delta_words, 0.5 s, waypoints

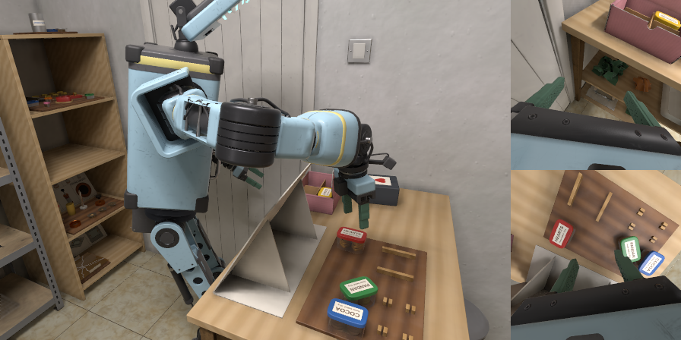R 239 428 705, 15 99 4, 24 0 -97, 66. L 3 601 1307, 81 57 -8, -10 0 -100, 110. Base. Camera 1418, -1 39 92, 100 3 0

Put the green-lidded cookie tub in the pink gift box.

R left 10 down 90 near 104 ccw 4 L right 0 tipaway 0 B500500500
